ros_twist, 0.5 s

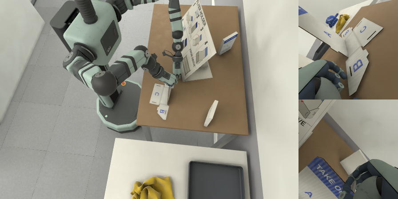R 486 -72 194, 3 1 -100, 99 11 3, 0, tips 15 36 88, 16 46 88, 5 38 52, -8 36 47. L 471 87 1, 5 -11 -99, -37 92 -13, 27, tips 13 -12 90, 13 -67 91, 5 -37 62, -8 -34 56. Base. Camera 636 -551 1110, -21 36 -91, 92 39 -7

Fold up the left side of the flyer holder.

right_twist: {linear: {x: 0.000, y: 0.001, z: 0.004}, angular: {x: 0.00, y: 0.00, z: 0.00}}
right_gripper: {position: 0.000}
right_thumb: {thumb_x: 0.000, thumb_y: 0.000, thumb_z: 0.000}
right_index: {index_x: 0.000, index_y: 0.000, index_z: 0.000}
right_middle: {middle_x: 0.000, middle_y: 0.000, middle_z: 0.000}
right_ring: {ring_x: 0.000, ring_y: 0.000, ring_z: 0.000}
left_twist: {linear: {x: 0.002, y: -0.025, z: 0.001}, angular: {x: 0.00, y: 0.00, z: 0.00}}
left_gripper: {position: 0.028}
left_thumb: {thumb_x: -0.002, thumb_y: 0.002, thumb_z: 0.002}
left_index: {index_x: 0.000, index_y: 0.000, index_z: 0.000}
left_middle: {middle_x: 0.000, middle_y: 0.000, middle_z: 0.000}
left_ring: {ring_x: 0.000, ring_y: 0.000, ring_z: 0.000}
cmd_vel: {linear: {x: 0.000, y: 0.000}, angular: {z: 0.000}}
